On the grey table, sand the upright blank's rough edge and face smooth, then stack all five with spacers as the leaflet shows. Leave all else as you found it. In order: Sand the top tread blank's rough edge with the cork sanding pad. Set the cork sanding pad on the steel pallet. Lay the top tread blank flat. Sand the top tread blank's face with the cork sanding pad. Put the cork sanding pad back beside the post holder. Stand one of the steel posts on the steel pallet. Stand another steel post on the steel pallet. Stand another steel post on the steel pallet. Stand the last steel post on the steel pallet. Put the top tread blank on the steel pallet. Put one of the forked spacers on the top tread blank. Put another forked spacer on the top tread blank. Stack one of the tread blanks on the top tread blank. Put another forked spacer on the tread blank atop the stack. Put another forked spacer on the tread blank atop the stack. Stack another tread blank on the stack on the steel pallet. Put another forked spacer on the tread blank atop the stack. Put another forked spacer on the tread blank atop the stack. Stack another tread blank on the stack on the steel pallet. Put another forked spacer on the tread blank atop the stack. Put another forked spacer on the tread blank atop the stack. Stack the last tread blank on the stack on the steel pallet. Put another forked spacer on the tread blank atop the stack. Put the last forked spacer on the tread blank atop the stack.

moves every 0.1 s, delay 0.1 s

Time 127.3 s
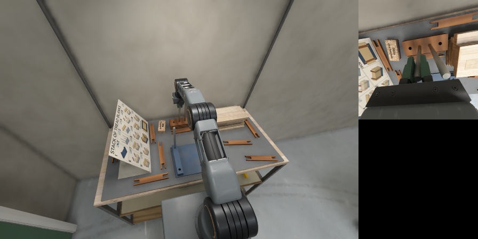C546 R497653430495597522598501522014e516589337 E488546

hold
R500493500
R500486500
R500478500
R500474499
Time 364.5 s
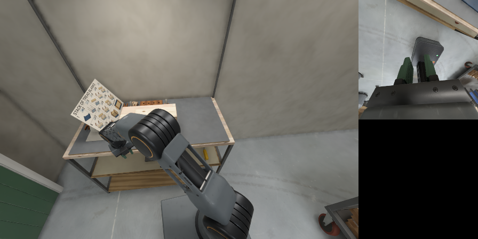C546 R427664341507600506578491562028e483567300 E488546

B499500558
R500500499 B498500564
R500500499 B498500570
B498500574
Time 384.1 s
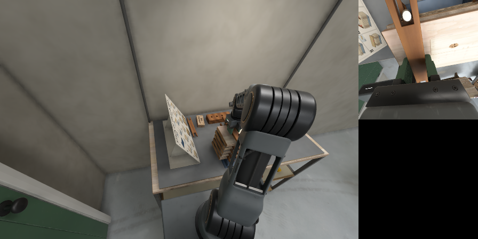C546 R569643364508600501597492521031e542547297 E488546

R500511500
R500506500
hold
hold
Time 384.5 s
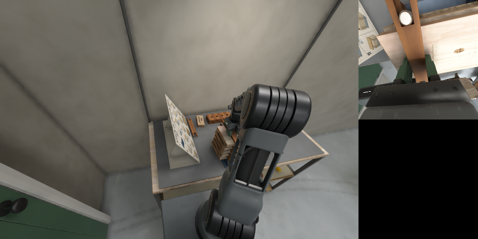C546 R569648364508600501597492521031e543548300 E488546

hold
hold
R500500500500500501511
hold
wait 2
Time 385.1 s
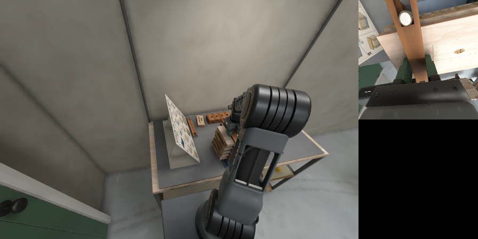C546 R569648364508600501597492521036e543549300 E488546

hold
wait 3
R500489500
R498479501500500500472
R490477508
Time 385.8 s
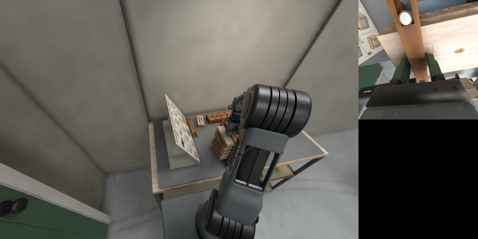C546 R569647364508600501597492521042e543548299 E488546

R479482516
R468490525502500501500
R460499531505500502500
R460512533507500503500
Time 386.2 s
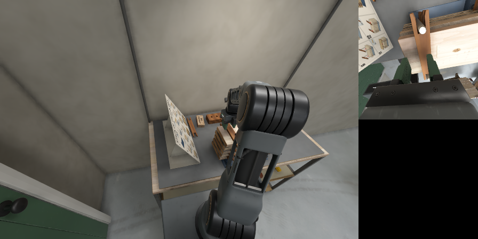C546 R561639370507600502598492521034e539547298 E488546

R463523535509500504500
R468531535510500504500
R471535534510500504500
R475537534510499504500
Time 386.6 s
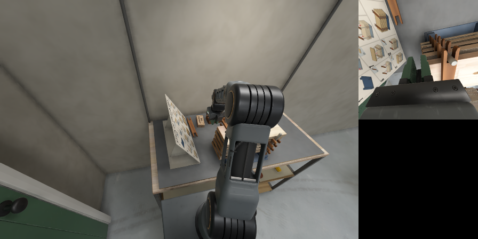C546 R546647385503599514598495520014e536552308 E488546

R477538534510499504500
R478538534509500503500
R479538535508500503500
R480538535507500503500
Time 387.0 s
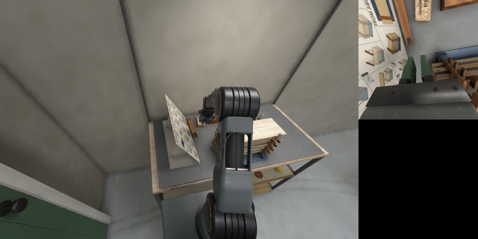C546 R535663399498596526598497520014e533562321 E488546

R481539535507500503500
R481539536507500503500
R482538536507500502500
R483537535506499502500
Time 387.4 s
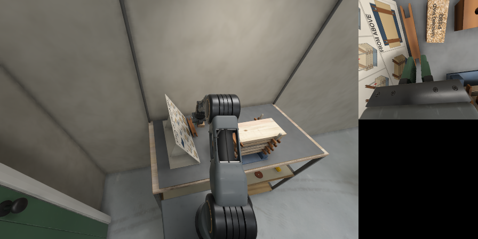C546 R527679414494593535598499520014e530577333 E488546

R485535530505500502500
R491529519503500501500
R496520508
R500510502
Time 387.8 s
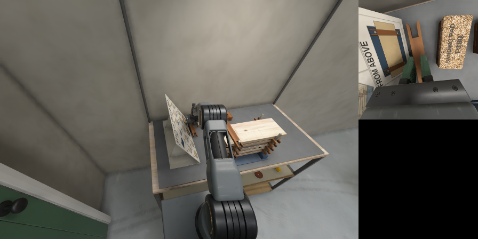C546 R520693426492591540598500520014e528594340 E488546

hold
R501501500
hold
hold
hold
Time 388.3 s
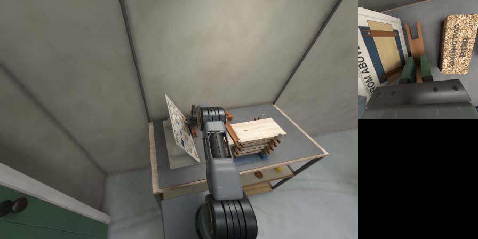C546 R520696427492591541598500520014e527597341 E488546

hold
R500501500
R500502500
R500503500
R500503500
R500503500
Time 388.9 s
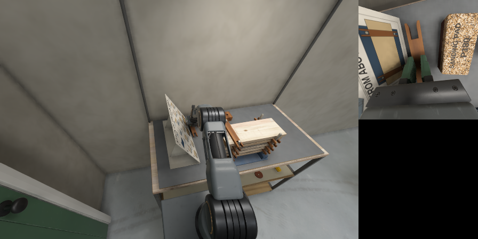C546 R520697427492591541598500520014e527597342 E488546

R500503500
R500503500
R500503500
R503504497498500500500
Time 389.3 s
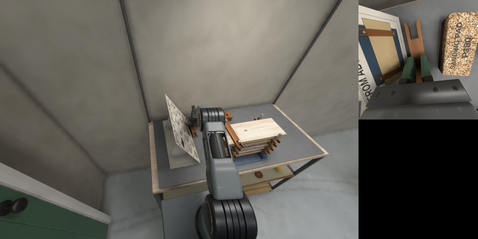C546 R520697427492591541598500520014e527598342 E488546

R506504493495500499500
R511504487492500498500
R513504484490500498500
R512504486491500498500
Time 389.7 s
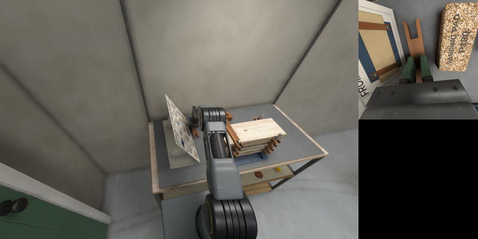C546 R523698424493594534598500520014e528598342 E488546

R509504490493500498500
R505503494496500499500
R502503497
hold
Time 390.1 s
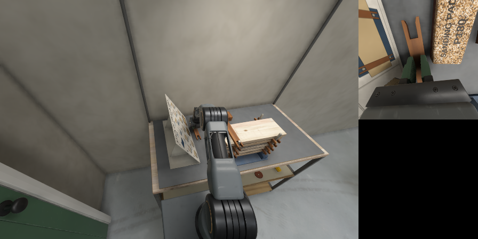C546 R526698421495596527598500520014e530597342 E488546

R501504499
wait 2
R500495499
R501488498498500500528
R502477495493499498500
R504474489486499497500
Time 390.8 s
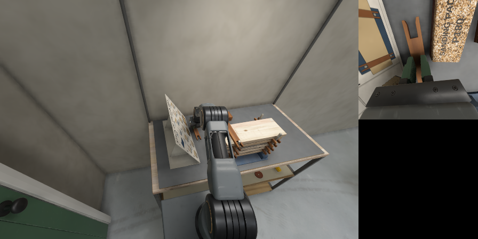C546 R526696420495596526598500520014e530595341 E488546

R504482487482498496500
R504496488483498496500
R502508492488499498500
R501513496495500499500
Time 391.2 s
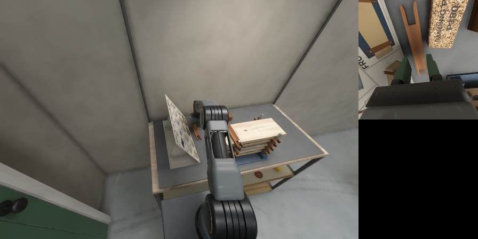C546 R528689415499600504597500523041e529596341 E488546

R500510499
hold
hold
hold
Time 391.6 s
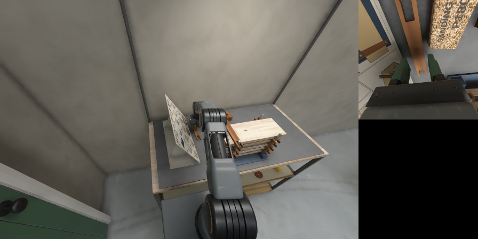C546 R528693414500600500597500523042e529600342 E488546

hold
R500505500
R500510500
R499516500
R499519501
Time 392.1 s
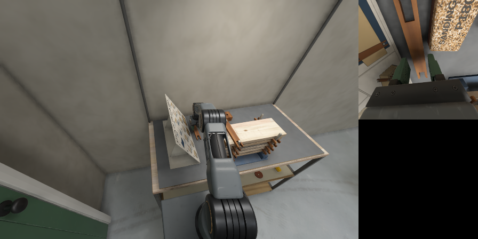C546 R528695414500600499597500523042e529601342 E488546

R500518500
R500513500
R500506500
hold
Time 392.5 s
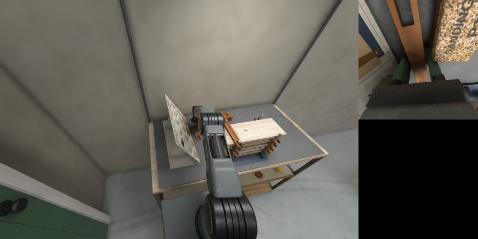C546 R527702415500600499597500523042e529606344 E488546

hold
R500500500500501500460
R500500500500501500460
R500500500500500500460
hold
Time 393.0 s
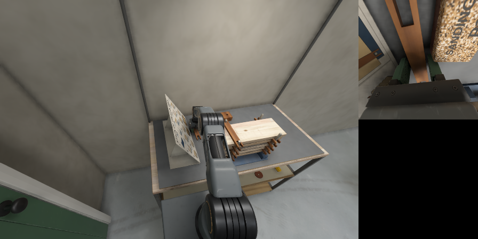C546 R527702415500600500598500522042e529607344 E488546

hold
hold
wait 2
R500500500500500500467
hold
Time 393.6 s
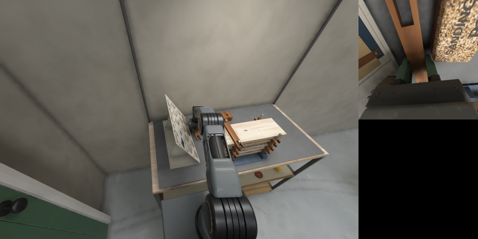C546 R527702415500600500598500522031e529607344 E488546

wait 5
R500493500
R500483500
R502468499
R503456498
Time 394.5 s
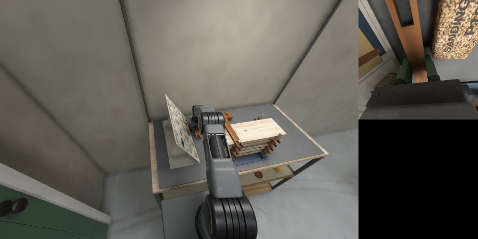C546 R527699414500600500598500522031e529604343 E488546

R506449496
R509447493
R513447490
R516448489
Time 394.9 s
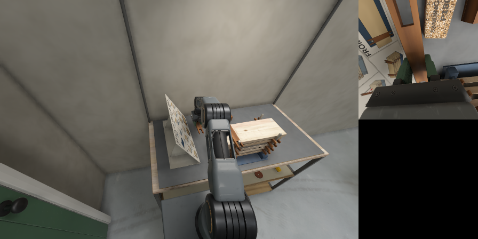C546 R530679413500600500598500522031e531589339 E488546

R519450487
R522451486500501500500
R525453485
R529455484
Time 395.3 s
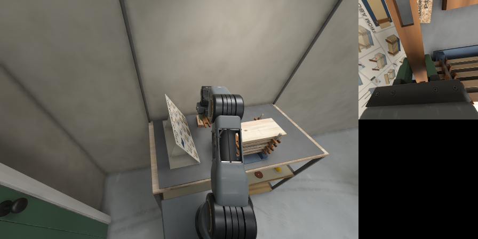C546 R538658407500600500598500522031e534573330 E488546

R533458484
R535462483
R539467482
R544471482499501500500
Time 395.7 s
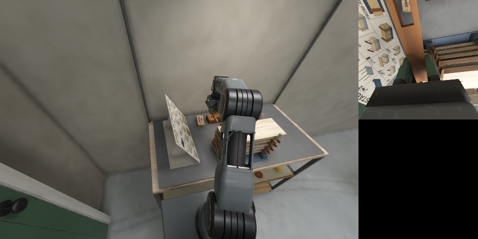C546 R551640400500600500598500521031e539563321 E488546

R548479482
R550485483
R551492484
R552496485
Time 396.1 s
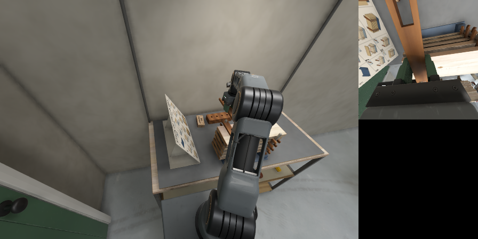C546 R571630392499600500598501521031e546559315 E488546

R553501486
R554504486
R553507486
R553508486
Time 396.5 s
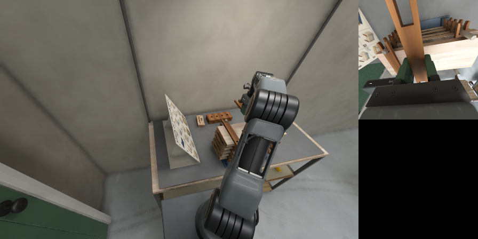C546 R593630386499600499598501521031e556561314 E488546

R553508486500501500500
R552508486
R547507487
R540507488
